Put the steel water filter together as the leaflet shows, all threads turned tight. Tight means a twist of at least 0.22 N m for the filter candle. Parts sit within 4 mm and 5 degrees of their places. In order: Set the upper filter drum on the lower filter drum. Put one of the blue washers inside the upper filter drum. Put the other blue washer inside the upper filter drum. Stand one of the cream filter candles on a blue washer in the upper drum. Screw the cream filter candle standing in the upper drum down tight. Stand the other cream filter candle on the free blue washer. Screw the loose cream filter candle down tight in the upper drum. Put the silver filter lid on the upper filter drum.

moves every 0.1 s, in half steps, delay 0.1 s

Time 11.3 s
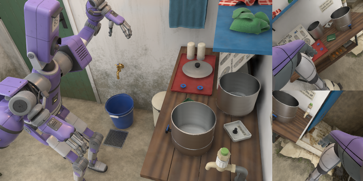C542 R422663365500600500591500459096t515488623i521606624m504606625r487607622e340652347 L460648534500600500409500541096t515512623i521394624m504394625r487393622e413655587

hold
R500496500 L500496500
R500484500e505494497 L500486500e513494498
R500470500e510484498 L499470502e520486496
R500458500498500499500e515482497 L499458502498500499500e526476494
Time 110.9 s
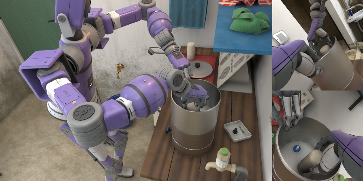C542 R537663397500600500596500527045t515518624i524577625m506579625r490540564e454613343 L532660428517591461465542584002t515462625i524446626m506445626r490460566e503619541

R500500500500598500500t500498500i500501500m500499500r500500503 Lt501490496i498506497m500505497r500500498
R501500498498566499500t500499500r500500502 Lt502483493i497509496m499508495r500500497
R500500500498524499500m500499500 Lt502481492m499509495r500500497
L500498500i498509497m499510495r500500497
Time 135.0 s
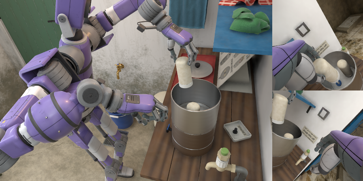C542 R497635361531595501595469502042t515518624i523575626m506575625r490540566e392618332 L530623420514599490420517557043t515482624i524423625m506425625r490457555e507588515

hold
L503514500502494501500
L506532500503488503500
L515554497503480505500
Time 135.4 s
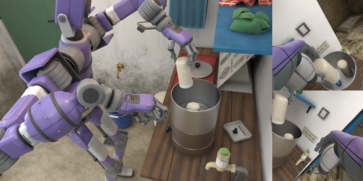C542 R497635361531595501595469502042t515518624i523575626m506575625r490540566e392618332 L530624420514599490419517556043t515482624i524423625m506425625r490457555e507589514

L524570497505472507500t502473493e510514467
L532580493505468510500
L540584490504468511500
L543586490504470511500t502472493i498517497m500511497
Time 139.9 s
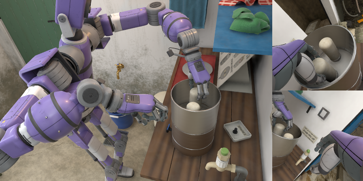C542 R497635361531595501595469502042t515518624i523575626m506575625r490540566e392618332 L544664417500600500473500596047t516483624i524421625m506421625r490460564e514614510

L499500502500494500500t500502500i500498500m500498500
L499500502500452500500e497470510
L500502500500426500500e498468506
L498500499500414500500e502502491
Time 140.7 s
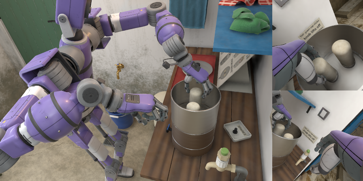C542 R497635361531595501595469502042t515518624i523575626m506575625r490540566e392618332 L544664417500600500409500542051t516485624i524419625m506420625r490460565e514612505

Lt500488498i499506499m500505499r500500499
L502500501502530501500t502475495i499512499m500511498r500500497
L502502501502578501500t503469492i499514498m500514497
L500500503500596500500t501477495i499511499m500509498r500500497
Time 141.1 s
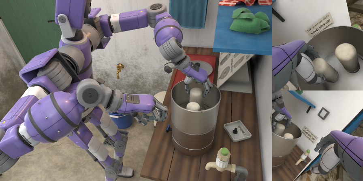C542 R497635361531595501595469502042t515518624i523575626m506575625r490540566e392618332 L544664417500600501408500539045t515482624i524422625m506423625r490460564e514612500

L499500502499598502500t500482496i499508499m500507498r500500497
L500502500500596503500t500492499i499504500m500504500r500500499e497516529
L500500500500592500500t500501500i500501500m500501500r500500502
L498500499499578502500i500501500m500501500
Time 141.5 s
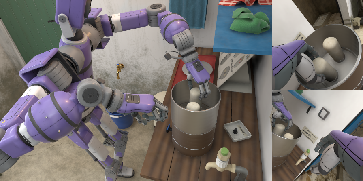C542 R497635361531595501595469502042t515518624i523575626m506575625r490540566e392618332 L544663417500600501455499589046t515482624i523421625m506422625r490460561e514616510

L498502499499546502500t500501500i500500499m500500499
L500500500500504500500t500501500i500499500m500499500
L499500502500458500500t500501500i500498500
L499500502500426500500t500501500m500499500e499486510
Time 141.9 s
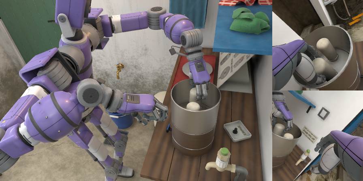C542 R497635361531595501595469502042t515518624i523575626m506575625r490540566e392618332 L544664417500600500475500597049t516484624i524420625m506421625r490460563e514619510

L500500500500408500500e501510493
L501500498500398500500i500501500
L501498498498396499500
L500498500500396497500t499498500m500501500r500500503
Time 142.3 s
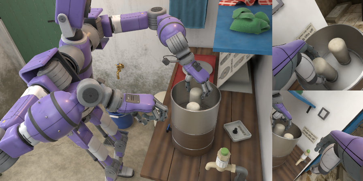C542 R497635361531595501595469502042t515518624i523575626m506575625r490540566e392618332 L544664417499600500419499559051t516485624i524419625m506420625r490460563e514619508

L500498500501430498500t500498500i500501500
Lt500488499i500506500m500505500r500500501
L500500500502528501500t502477495i499511499m500510498r500500497
L500502500502576501500t503470493i499514498m500513497
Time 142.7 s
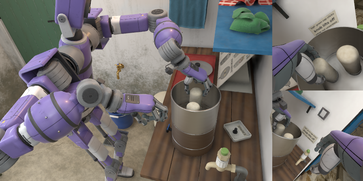C542 R497635361531595501595469502042t515518624i523575626m506575625r490540566e392618332 L544664417500600500403500525046t514483624i524422625m506422625r490460565e514618499

L500502500500600500500t502480496i499509499m500507498r500500497e498508561
L500500500500602500500t501484497i499508499m500506499r500500498
L500500500499600502500t500493499i500504500m500503500r500500499
L498500499499592502500t500501500i500501500m500501500r500500501
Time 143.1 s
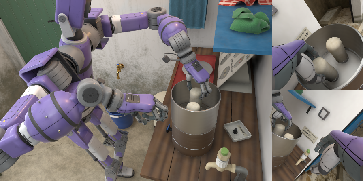C542 R497635362531595501595469502042t515518624i523575626m506575625r490540566e392618332 L544664417500600501442499582045t515481624i523421625m506422625r490460562e514619509

L498500499499576502500i500501500m500500499r500500502
L498500499500540500500t500501500i500499500m500499500
L497502500500496500500t500501500i500498500m500498500
L499502502501448498500
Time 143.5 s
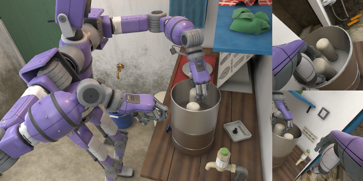C542 R497635361531595501595469501042t515518624i523575626m506575625r490540566e392618332 L544664417500600500481500598049t515484624i524420626m505421625r490460563e514623509

L502500501501418498500e500494506
L500498500500406500500i500501500
L498500499498402499500
L501498498498398499500t500502500
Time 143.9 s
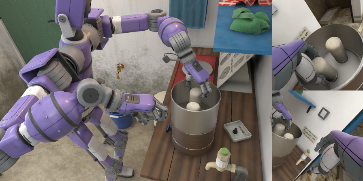C542 R497635361531595501595469502042t515518624i523575626m506575625r490540566e392618332 L544664417499600501429499570050t515484624i524419626m505420625r490460563e514622509

L501500498498402499500m500501500
L501498498501436498500
L500500500501476498500r500500501
Lm501500500
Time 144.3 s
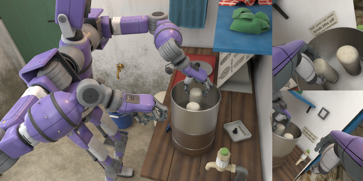C542 R497635361531595501595469501042t515518624i523575626m506575625r490540566e392618332 L544663417500600500402500522051t514486624i524420626m505420625r490460564e514621499

Lr500500501
Lr500500501
Lr500500501
L498500499r500500501
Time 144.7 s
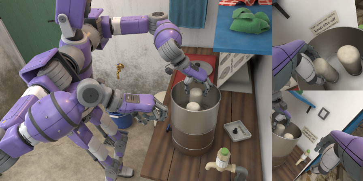C542 R497635361531595501595469502042t515518624i523575626m506575625r490540566e392618332 L544664417501600500402501521051t514486624i524420626m506420625r490460565e514621498

L498500499m500499500
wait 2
Lt501497500i500503500m500503500
L500500500500506500500t501496500i500502500m500502500
L500502500502542501500t501484498i499508499m500507499r500500498e500496534
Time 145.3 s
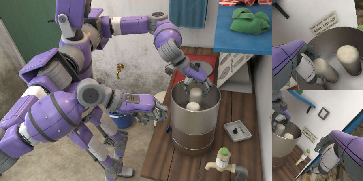C542 R497635361531595501595469502042t515518624i523575626m506575625r490540566e392618332 L544664417501600500402501522049t515485624i524421626m506421625r490460566e514621498

L500502500502582501500t502473494i499513498m500511497r500500497
L500500503499602502500t502473494i499514498m500512497r500500497
L502500501499608502500t501482496i499509498m500508498
L500500500500604500500t500495500i499503500m500503500r500500501
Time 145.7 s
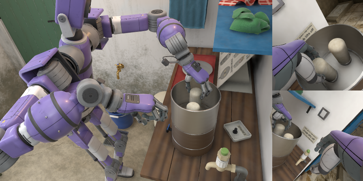C542 R497635362531595501595469502042t515518624i523575626m506575625r490540566e392618332 L544664417500600501431499572044t516481624i524422625m506422625r490460563e514622507

L500500500500598500500t499500500i500501500m500501500r500500502
L500500500499564502500t500501500i500500501m500499500
Lt500501500i500499500m500499500
L499500502500472500500t500501500i500498500m500498500
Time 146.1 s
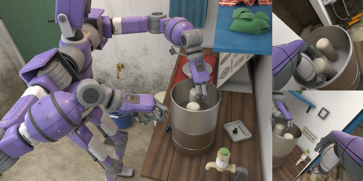C542 R497635361531595501595469501042t515518624i523575626m506575625r490540566e392618332 L544664417500600500482500598048t516484625i524421626m506421625r490460564e514625509

L499500502500430500500t500501500e500494513
L500500500500406500500m500499500
L501500498500398500500
L501498498500396497500
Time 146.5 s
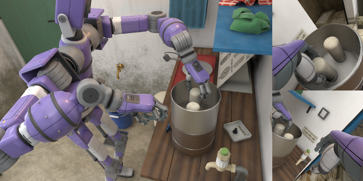C542 R497635361531595501595469502042t515518624i523575626m506575625r490540566e392618332 L544664417499600501435499576051t516485625i524419626m506419625r490460564e514624510

L501498498500394497500t499499500r500500502
L498498499498420499500i500501500m500501501
L498500499500462500500t500490499i500505500m500504500r500500501
L500502500500518500500t502478496i499511499m500510498r500500497
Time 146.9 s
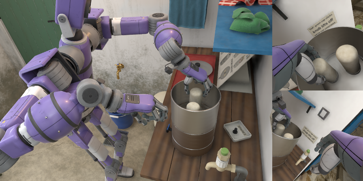C542 R497635361531595501595469502042t515518624i523575626m506575625r490540566e392618332 L544664417500600500403500522050t515484625i524420626m506420626r490460566e514623499

L502500501502570501500t503467491i499516497m500515496
L502500501502598501500t502477494i499510498m500509497r500500497
L500500500500604500500t500487498i499506499m500505499r500500497e497506550
L500500500500604500500t500494499i500503500m500502500r500500499
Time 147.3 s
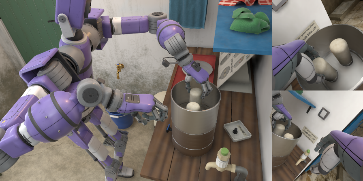C542 R497635362531595501595469502042t515518624i523575626m506575625r490540566e392618332 L544664417500600501426499567045t515481624i524421625m506422625r490460562e514624506

L500500500499602502500t500501500i500501500m500501500r500500502
L500500497497578500500t500501500i500500501m501500500r500500502
L498500499497540500500t500501500i500499500m500499500
L500498500500494500500t500501500i500498500m500498500
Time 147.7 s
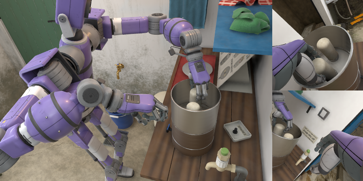C542 R497635361531595501595469502042t515518624i523575626m506575625r490540566e392618332 L544664417500600500480500598048t515484624i524420626m507421625r490460563e514626509

L500500500502446501500t500501500i500499500
L500500500501416498500e499500504
L500500500500402497500t500502500m500501500
L501500498498396499500r500500501
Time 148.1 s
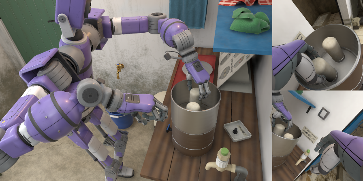C542 R497635361531595501595469502042t515518624i523575626m506575625r490540566e392618332 L544664417500600501442499581051t515484624i524419626m506419625r490460563e514626509

L501498498498392499500r500500502
L500498500498408499500t500497500i500504499m500504500r500500503
L500500500501446498500t500494499i500503499m500503499r500500501
L500500500503496500500t500499500i500501500m500501500r500500501
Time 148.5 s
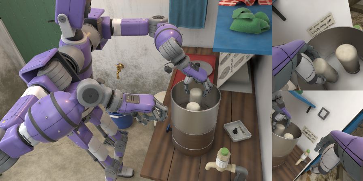C542 R497635361531595501595469501042t515518624i523575626m506575625r490540566e392618332 L544664417500600499403500524048t515485624i524421625m506422625r490460566e514626500

L500500500502550501500t500495500i500503500m500503500e501496535
L500502500502588501500t501484498i499509499m500508499r500500498
L499502502500602500500t502474494i499514498m500513497r500500497
L499500502499608502500t501483497i499509499m500508498r500500499
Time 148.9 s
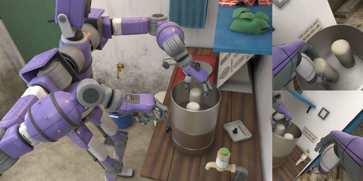C542 R497635362531595501595469502042t515518624i523575626m506575625r490540566e392618332 L544664417500600501420499561045t516482624i524422625m506423625r490460565e514625504

L500500500499606502500t500498500i500502500m500502500r500500501
L500500500499594502500t500502500i499500500m500501500r500500502
L498500499497556500500t500502500i500499500m500499500
L498500499498510499500t500502500i500499500m500498500r500500501
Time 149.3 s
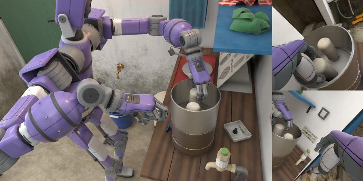C542 R497635361531595501595469501042t515518624i523575626m506575625r490540566e392618332 L544664417500600500479500598047t516484624i523421626m506422626r490460565e514628508

L499500502501456498500t500502500i500498500
L499500502502418501500e498502506
L500500500500400500500
L501500498498394499500
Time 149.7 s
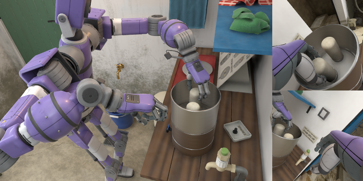C542 R497635361531595501595469502042t515518624i523575626m506575625r490540566e392618332 L544664417499600501444499583052t516486624i523419626m506420626r490460566e513628509

L501500498500394497500
L500498500500402497500t499497500i500503500m500503500
L500498500501438498500t499496500i500502500m500502500
L500500500500486500500t500485498i500507499m500507498r500500498
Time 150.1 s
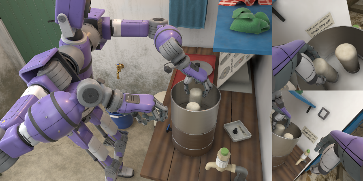C542 R497635361531595501595469501042t515518624i523575626m506575625r490540566e392618332 L544664417500600500403500525049t515485624i523420626m506421626r490460566e514628499

L500500500500540500500t502475495i499511498m500512497r500500497e501496530
L502500501502582501500t502474494i499511498m500512497r500500497
L502500501502602501500t502477495r500500497
L500500500500606500500t501485497i499508499m500508498
